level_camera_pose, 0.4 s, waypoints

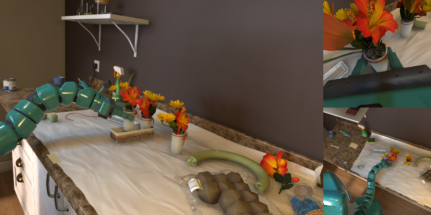R -98 282 923, 90 38 23, 25 0 -97, 46. Camera 380, 2 25 97, 100 -9 0
R476570481590538523525500403046

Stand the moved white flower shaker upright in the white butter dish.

R479577483590537522524500403035
